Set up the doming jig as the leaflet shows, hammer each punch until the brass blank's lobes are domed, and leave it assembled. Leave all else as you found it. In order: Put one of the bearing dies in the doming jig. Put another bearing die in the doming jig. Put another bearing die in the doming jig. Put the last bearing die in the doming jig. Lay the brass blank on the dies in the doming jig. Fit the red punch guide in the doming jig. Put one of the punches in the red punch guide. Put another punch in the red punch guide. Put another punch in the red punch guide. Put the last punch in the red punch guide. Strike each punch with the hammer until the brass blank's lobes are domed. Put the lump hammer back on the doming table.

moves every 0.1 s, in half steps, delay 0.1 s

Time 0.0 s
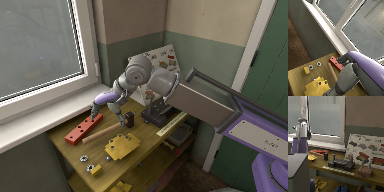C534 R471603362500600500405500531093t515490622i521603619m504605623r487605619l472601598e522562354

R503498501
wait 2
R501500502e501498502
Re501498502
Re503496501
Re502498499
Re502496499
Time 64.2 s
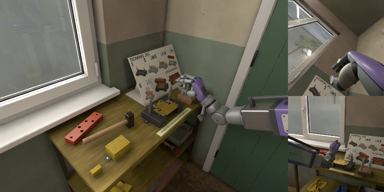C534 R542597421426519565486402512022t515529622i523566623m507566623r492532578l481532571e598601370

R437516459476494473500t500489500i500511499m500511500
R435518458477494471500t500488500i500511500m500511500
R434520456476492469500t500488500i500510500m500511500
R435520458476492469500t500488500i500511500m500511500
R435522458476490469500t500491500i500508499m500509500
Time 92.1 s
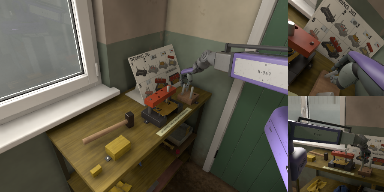C534 R565629475501600499433502574011t515533622i524560622m506558623r492531578l482532570e591572433

hold
Rt500505499i500503501m500496499r500500499
Rt501508497i499501500m500495498r500499496l501500497
Rl501499496
Rt500507498m499495498r500499496
Rr500499496l501499496
Rr500499496l501500496
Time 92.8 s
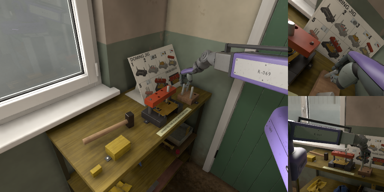C534 R565629475501600499433502574008t516536621i523561622m507557623r492530575l483531566e591572433

Ri500499500m500494497r500499496l501500496
R499494498r500499496l501500497
R499474498t499506498r500499496l501500497
R500448500r500499496l501500497
R502420499i500499500r500499496
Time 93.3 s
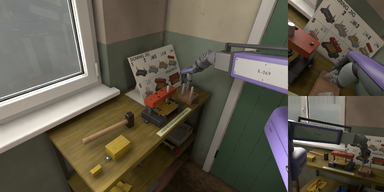C534 R565625475501600499433502574007t516537622i523561622m506557623r492529569l483531560e591568433

R501402497t499508497i500498500m500493497r500500496l500500498
R494394496t499509497
R483398496t499511496i500497499m499492496r500500497l500500499
R456420488t499512495i500496499m499491496r500500497
R426446479t499513495
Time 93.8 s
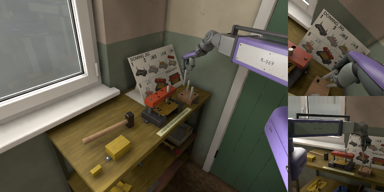C534 R563600474502600499433502574006t516537621i523560622m506557623r492528565l483531557e588547432

R406470468i499496499m499490496
R405484460
R411490444501500502500
R421490431
R432492420
